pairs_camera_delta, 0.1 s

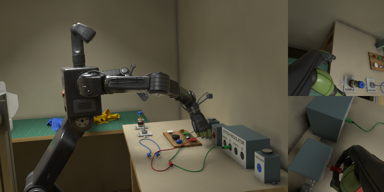R 323 208 1510, 39 83 40, 12 38 -92, 1, tips 16 35 106, 19 56 107, 6 45 63, -10 43 56, -22 42 50. L -31 -15 2070, 6 62 -78, -86 -37 -36, 96, tips 15 12 123, 21 -106 124, 4 -106 125, -13 -107 122, -28 -104 102. Base. Camera 471, -5 -99 -14

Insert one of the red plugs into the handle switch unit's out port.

R: position x=+10 y=-3 z=+1 rotation rx=+0.1 ry=-0.1 rz=-0.3 grip=-1 thumb thumb_x=+5 thumb_y=+26 thumb_z=-18 index index_x=+6 index_y=-24 index_z=-20 middle middle_x=+0 middle_y=+0 middle_z=+0 ring ring_x=+0 ring_y=+0 ring_z=+0 little little_x=+0 little_y=+1 little_z=-1 | L: position x=+1 y=+0 z=+0 | base forward=+0 left=+0 turn_left=+0.0
